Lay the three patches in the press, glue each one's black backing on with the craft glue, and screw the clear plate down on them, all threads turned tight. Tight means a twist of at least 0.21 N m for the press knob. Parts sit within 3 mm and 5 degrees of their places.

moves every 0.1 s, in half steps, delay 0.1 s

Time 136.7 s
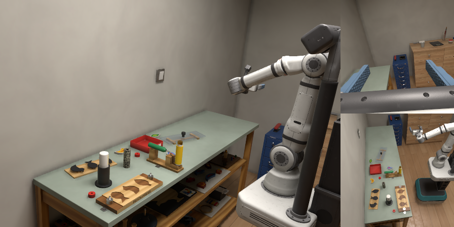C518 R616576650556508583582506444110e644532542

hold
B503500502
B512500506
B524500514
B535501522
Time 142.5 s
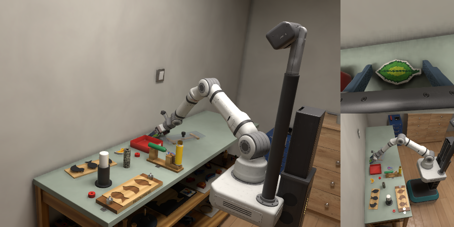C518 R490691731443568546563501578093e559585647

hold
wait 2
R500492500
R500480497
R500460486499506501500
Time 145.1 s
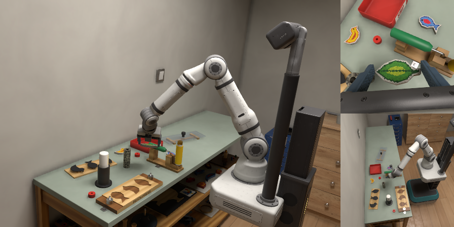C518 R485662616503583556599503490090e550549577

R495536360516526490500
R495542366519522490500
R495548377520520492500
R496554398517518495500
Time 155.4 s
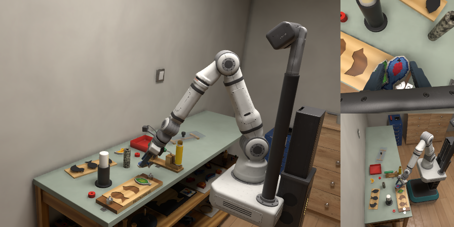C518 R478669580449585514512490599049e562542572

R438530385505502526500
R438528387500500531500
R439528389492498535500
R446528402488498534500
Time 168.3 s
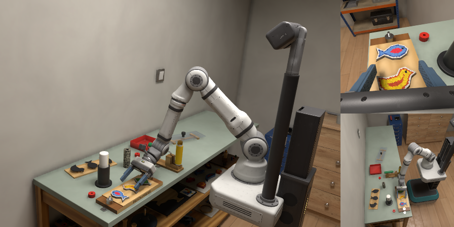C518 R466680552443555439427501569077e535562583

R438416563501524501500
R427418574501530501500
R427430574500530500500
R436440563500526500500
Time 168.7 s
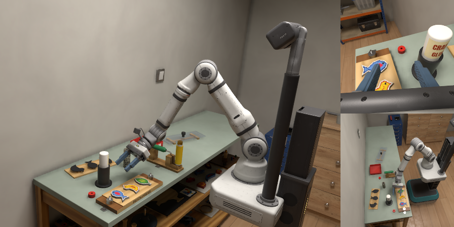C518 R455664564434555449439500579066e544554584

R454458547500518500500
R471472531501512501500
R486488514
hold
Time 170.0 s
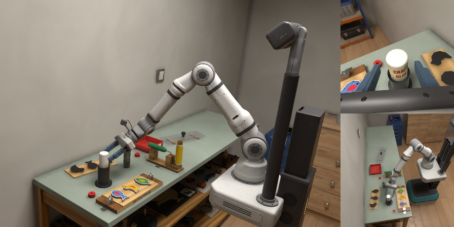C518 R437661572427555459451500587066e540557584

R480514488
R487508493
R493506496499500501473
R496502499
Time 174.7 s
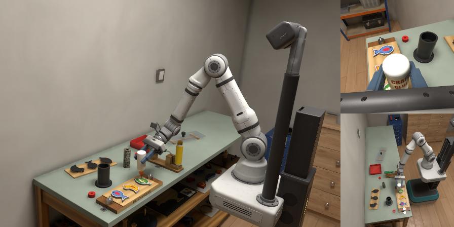C518 R477662572437555445434500575041e555547590

R530500476
R509500475
R486500480
R469500497
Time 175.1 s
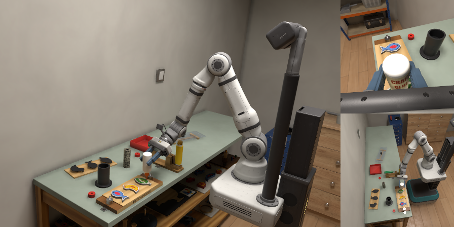C518 R482662568437555445434500575041e558545588

R465498504
R469490468
R477482419
R483488385
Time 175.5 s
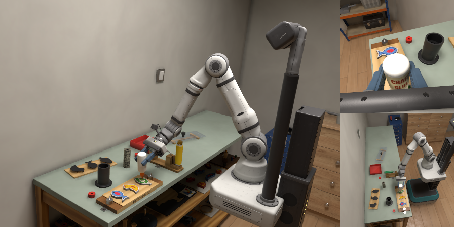C518 R476662566437555445434500575041e555547586

R484500389
R491510431
R498512475
R504508513
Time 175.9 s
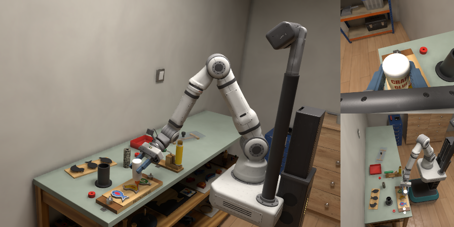C518 R473661546437555445434500575041e554546575

R507502530
R502500537
R495500538
R481500532
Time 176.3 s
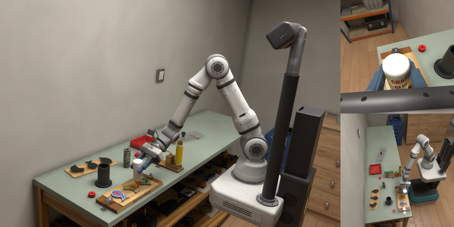C518 R474662550437555445434500575041e553547577

R473500527
R463500516
R457500508
R453500495
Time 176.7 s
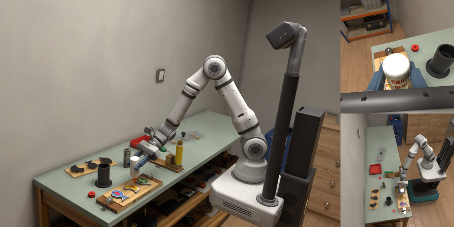C518 R469662555437555445434500575041e551548580

R458500485
R478500477
R499500476
R521498485
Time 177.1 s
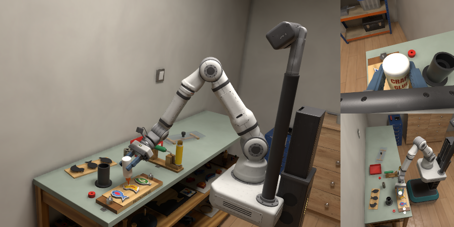C518 R461662553437555445434500575041e547551579

R533498496
R537498500
R534500495
R528500489
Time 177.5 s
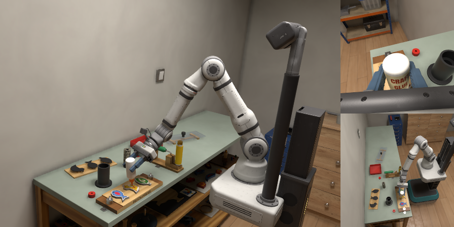C518 R466662551437555445434500575041e550549578

R519498485
R496488459
R471482430
R457488410
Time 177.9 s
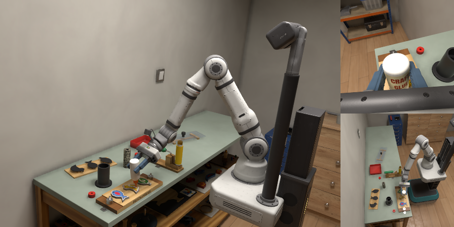C518 R469662547437555445434500575041e552548576

R459502415
R474506444
R489502477
hold
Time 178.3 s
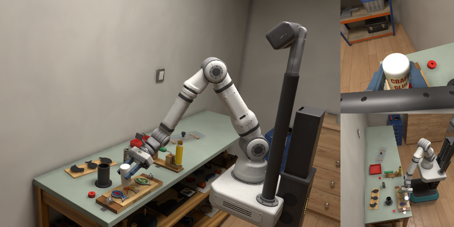C518 R462661532437555445434500575041e549550568

hold
hold
R501504501
R500510503
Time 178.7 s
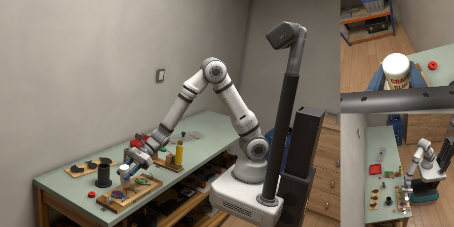C518 R461661531437555445434500575041e549550567

R487510510
R474504517
R463500511
R458498502
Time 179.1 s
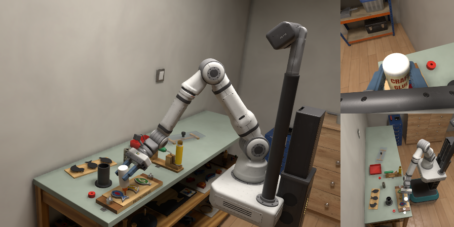C518 R459663533437555445434500575041e547551568

R459500504
R463498516
R471498531
R480498537
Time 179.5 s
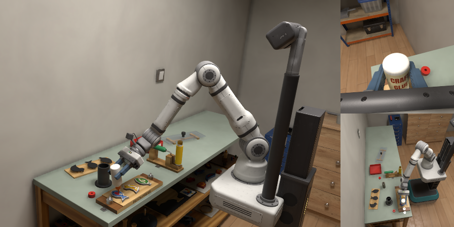C518 R451663535437555445434500575041e543554569

R500500534
R519498526
R535498510
R540498495
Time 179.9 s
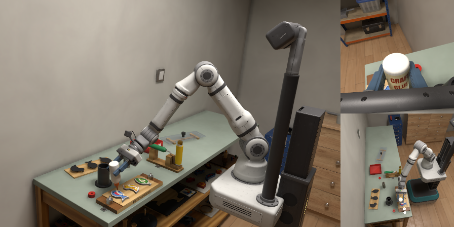C518 R450663541437555445434500575041e542555573

R533500479
R523500472
R503500475
R486498486
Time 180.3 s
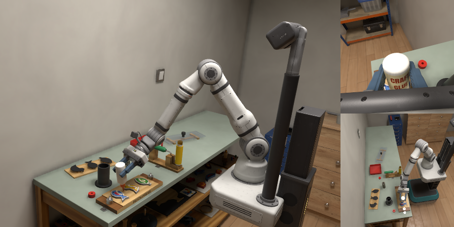C518 R457663538437555445434500575041e545552571

R475500502
R474498514
R483490514
R493484507
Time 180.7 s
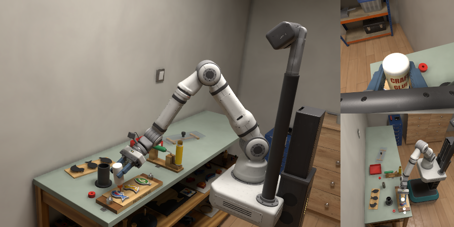C518 R453662538437555445434500575041e544553571

R500486500
hold
hold
hold
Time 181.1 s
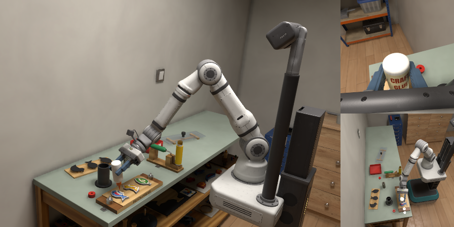C518 R452660539437555445434500575041e545553571

R499490501
R494480508
R486464522500504500500
R477452539500508500500
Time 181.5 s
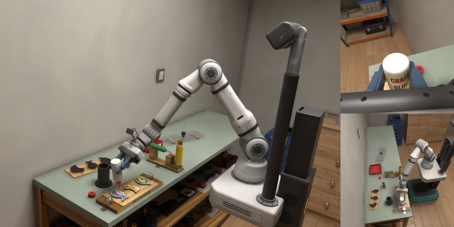C518 R451658540437555445434500575041e545552572

R462438559500512500500
R451430579500514500500
R442438590500518500500
R441454591500518500500
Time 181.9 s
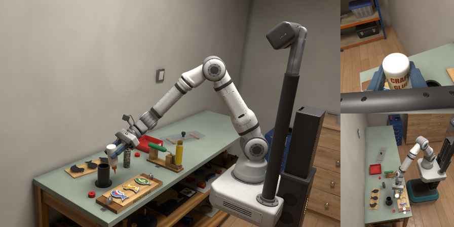C518 R443646553432555451441500581041e550549575

R448476579500516500500
R458492566500512500500
R474504542500508500500
R486508522499506501500
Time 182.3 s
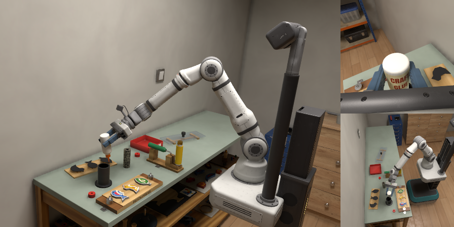C518 R433641568428555458449500586041e549550581

R496506507
hold
hold
hold
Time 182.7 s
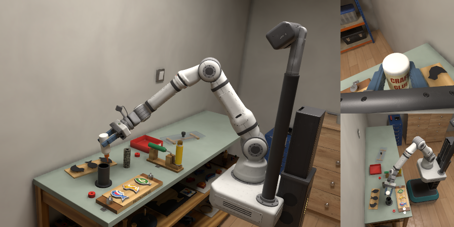C518 R432643570427554459451500587041e547552582

R507494499
R518490496500498500500
R544492491500494500500
R569500485500490500500
R599518479500486500500
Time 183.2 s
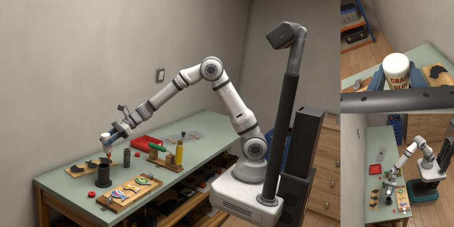C518 R436642569428554458450500586041e550550581

R619534476500484500500
R629550475501484499500
R626558475501484499500
R608558476500484500500
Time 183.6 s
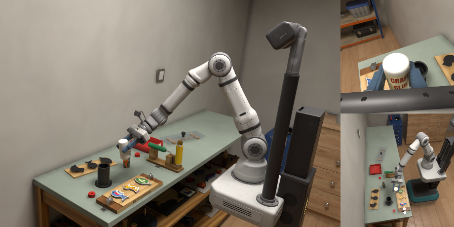C518 R458648564432555451441500581041e558544581

R584552483500488500500
R552540491500492500500
R528526495
R511514497
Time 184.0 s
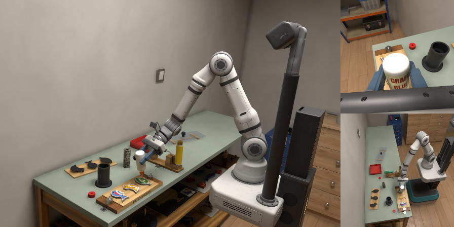C518 R476658560436555446435499576041e558544582

hold
hold
hold
R500508500
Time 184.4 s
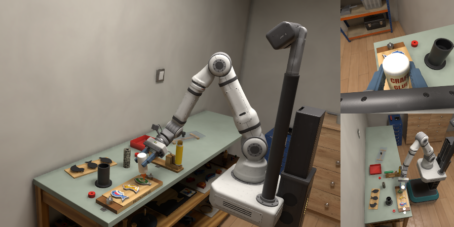C518 R477660560437555445434500575041e557545583

R497516503
R482514507
R466504511
R460498519
